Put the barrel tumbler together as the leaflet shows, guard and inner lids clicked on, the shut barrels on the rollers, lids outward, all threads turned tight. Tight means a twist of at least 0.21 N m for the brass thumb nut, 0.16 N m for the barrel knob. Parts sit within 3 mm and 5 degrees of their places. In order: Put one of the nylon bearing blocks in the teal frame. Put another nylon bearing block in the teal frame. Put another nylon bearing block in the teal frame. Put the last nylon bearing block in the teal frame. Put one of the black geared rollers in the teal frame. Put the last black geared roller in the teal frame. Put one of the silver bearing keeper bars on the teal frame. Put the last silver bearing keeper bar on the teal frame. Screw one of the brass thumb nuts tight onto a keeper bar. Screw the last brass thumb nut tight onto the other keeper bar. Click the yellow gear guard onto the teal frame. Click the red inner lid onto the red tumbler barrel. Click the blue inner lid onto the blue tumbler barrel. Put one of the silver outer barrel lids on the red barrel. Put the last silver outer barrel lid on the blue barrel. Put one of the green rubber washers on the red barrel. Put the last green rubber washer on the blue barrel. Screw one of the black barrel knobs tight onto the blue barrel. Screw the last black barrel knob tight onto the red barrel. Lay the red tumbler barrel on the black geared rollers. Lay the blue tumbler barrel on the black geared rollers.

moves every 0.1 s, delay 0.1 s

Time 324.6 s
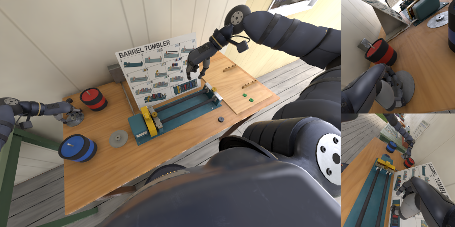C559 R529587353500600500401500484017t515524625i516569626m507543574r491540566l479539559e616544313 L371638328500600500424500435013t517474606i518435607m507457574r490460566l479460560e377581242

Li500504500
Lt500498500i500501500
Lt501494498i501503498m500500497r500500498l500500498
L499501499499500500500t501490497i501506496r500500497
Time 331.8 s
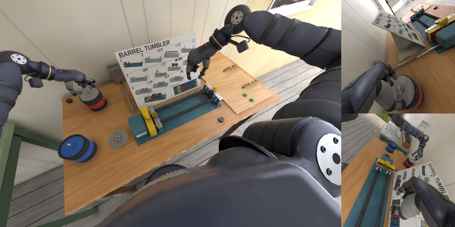C559 R529587353500600500401500484017t515524625i516569626m507543574r491540566l479539559e616544313 L400607348500600499424499435021t517479606i517428607m507456574r490460565l479460559e382571259

L531509459
L532513460
L532515461
L531516461
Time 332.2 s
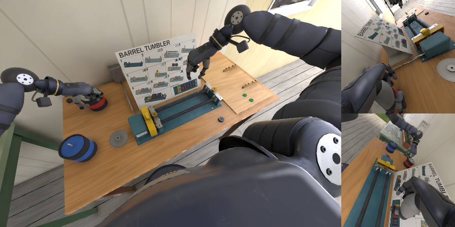C559 R529587353500600500401500484017t515524625i516569626m507543574r491540566l479539559e616544314 L413611331500600500424499435022t517479607i517428607m507456574r490460566l479460559e375575244

L530517460
L530518461
L530520462
L529522463500500500500e497503475
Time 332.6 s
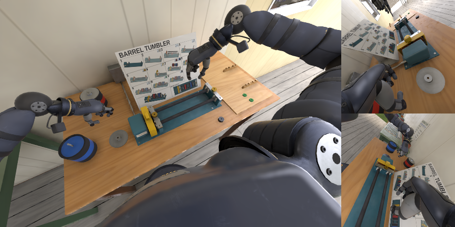C559 R529587353500600500401500484017t515524625i516569626m507543574r491540566l479539559e616544314 L426619314500600500424500435022t517479607i517428607m507456574r490460566l479460559e373578231

L527523465
L519519475
L511514487
L504508495
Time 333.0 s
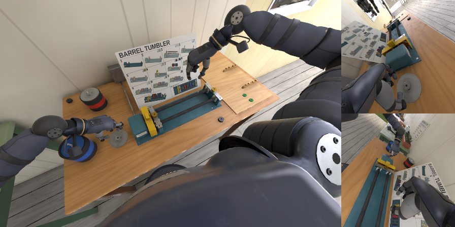C559 R529587353500600500401500484017t515524625i516569626m507543574r491540566l479539559e616544314 L436627301500600500424500435022t517479607i517428607m507456574r490460566l479460559e372580222

L501504498
hold
hold
hold
L501512500
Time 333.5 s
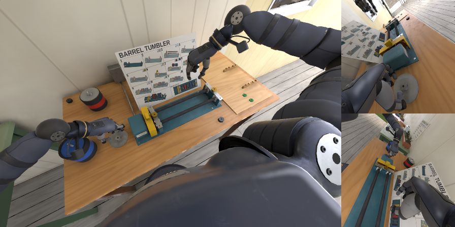C559 R529587353500600500401500484017t515524625i516569626m507543574r491540566l479539559e616544313 L437629300500600500424500435022t517479607i517428607m507456574r490460566l479460559e373581221

L501522500501501500500
L501521500
L500514500500500500500
L500508500
